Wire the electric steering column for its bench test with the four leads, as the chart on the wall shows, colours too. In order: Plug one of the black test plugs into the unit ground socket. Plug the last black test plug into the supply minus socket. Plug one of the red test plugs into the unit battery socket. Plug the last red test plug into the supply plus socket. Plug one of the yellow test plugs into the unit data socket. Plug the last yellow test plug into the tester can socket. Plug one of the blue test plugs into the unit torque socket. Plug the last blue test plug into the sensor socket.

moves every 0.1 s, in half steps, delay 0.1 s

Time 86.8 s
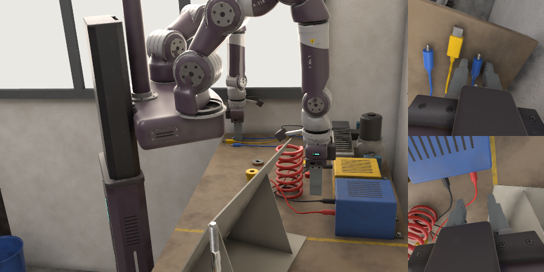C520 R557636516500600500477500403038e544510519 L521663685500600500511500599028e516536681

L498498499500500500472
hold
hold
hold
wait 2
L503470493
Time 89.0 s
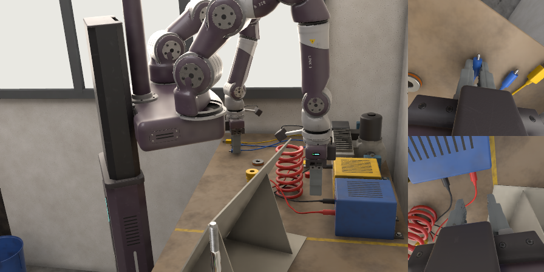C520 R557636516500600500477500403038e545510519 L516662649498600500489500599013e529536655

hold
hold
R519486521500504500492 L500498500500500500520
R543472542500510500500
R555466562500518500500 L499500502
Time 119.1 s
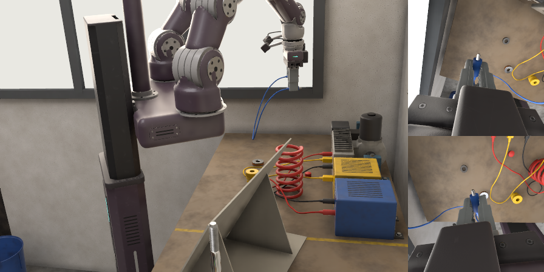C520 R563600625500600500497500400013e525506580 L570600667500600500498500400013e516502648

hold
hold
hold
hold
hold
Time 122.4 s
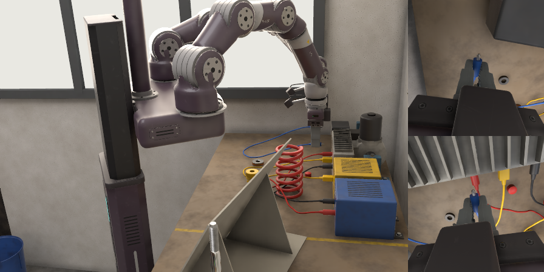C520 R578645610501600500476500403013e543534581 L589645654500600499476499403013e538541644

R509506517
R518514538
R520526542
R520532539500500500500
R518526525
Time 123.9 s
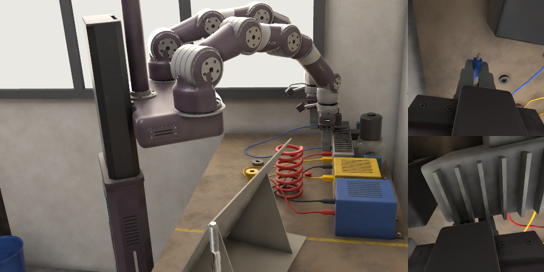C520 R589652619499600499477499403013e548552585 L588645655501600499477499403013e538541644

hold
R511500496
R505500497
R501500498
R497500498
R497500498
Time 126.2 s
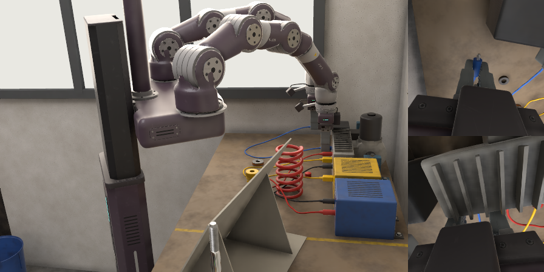C520 R589651619500600500477500403039e547549585 L589645654500600499476499403013e538541644

R471432505
R458426495
R447432473
R446444449
R448450430
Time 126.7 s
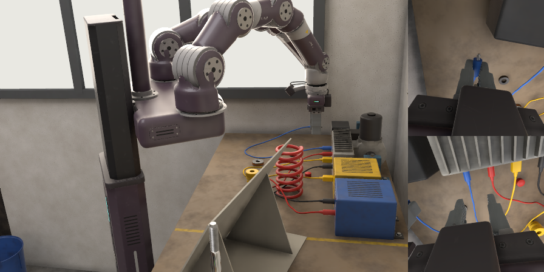C520 R579634616501600500477501403039e541531583 L589645654500600499476499403013e538541644

R457458429
R465466441
R476478460 L498498499
R488490480
hold
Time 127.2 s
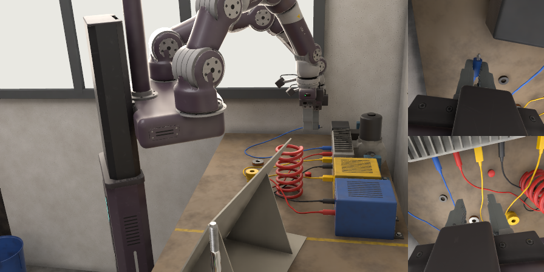C520 R570625602501600500477501403039e535514574 L589645654500600499476499403013e538541644

hold
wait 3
R498498499
hold
hold
L502504476502500501500
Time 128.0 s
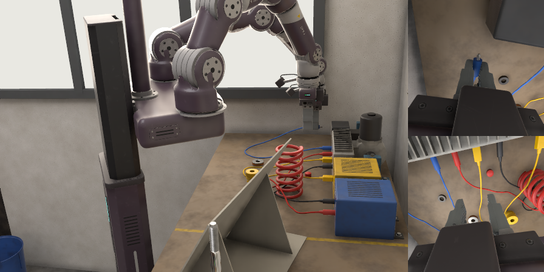C520 R570625602500600500477500403039e535514574 L589645654500600499476499403013e538541644

L505512455
R500498497 L506520448502500501500
L506526454500500503500
L509522466
L511514480500500500500
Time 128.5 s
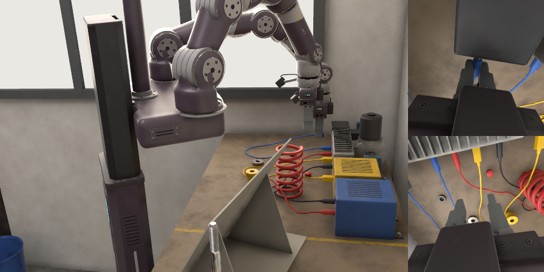C520 R571625602500600500477500403039e535514574 L590650643498600500476500403013e540545638

L513506490
L513502493
L515500494
L517496495
L522498495
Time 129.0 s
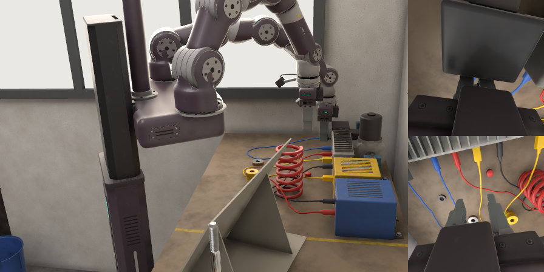C520 R570625602500600500477500403039e535514574 L594652641498600500477500403013e541551636

L526500493
L523500493
hold
hold
L510498497
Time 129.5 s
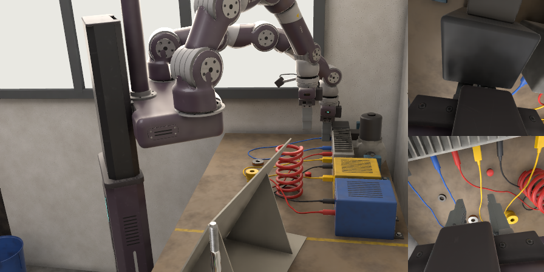C520 R570625602501600500477500403039e535514574 L596652641496600501477500403013e541556635

L504498498
L500498500
L496498499
L496498499
hold
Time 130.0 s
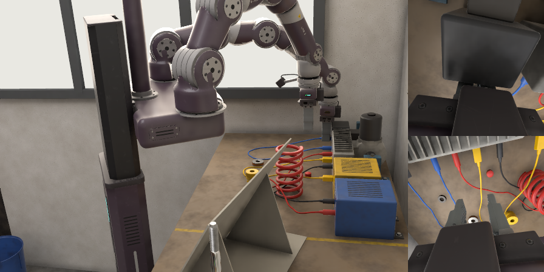C520 R571625602500600500477500403039e535514574 L596652641498600501477500403013e541553635

hold
hold
L496498499500500500526
hold
hold
hold
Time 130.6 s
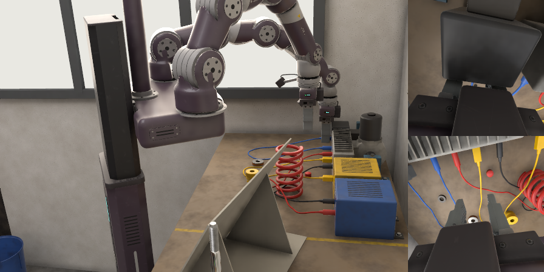C520 R570625602500600500477500403039e535514574 L595652641498600500477500403039e541552635

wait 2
L498494499
L498476499
L494454501
L479434504
L460424509
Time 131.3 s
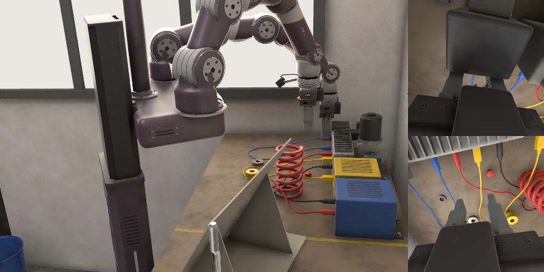C520 R571625602500600500477500403039e535514574 L595647641499600500477500403039e541548635

L450420521
L448424530500500500500
L455436531
L466452527500500500500
L482474516
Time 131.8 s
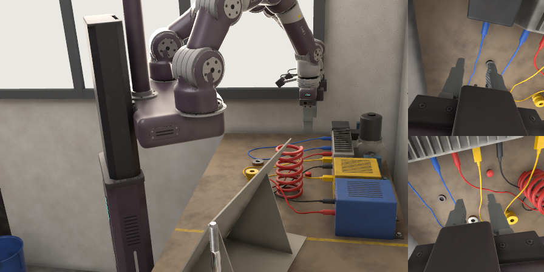C520 R570625602500600500477500403039e535514574 L584628647500600500477500403039e533524639

hold
L498498499
hold
hold
hold
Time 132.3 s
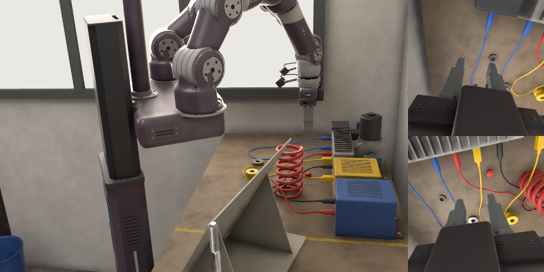C520 R571625602500600500477500403039e535514574 L582625649500600500477500403039e531520640

hold
hold
hold
hold
hold
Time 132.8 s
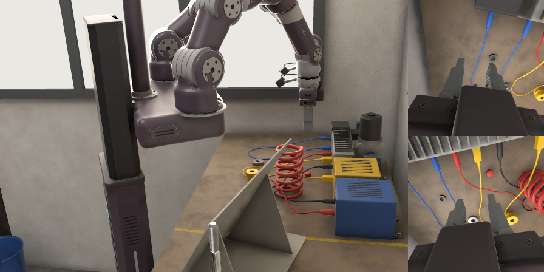C520 R570625602500600500477500403039e535514574 L582625649500600500477500403039e531521640

hold
hold
hold
hold
hold
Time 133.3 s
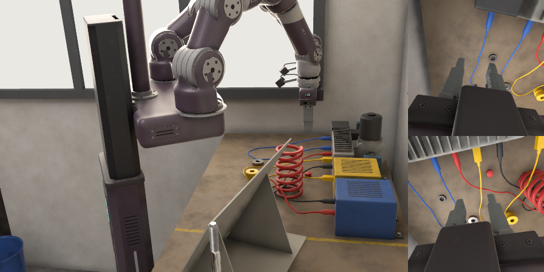C520 R570625602500600500477500403039e535514574 L582625649500600500477500403039e531521640

done
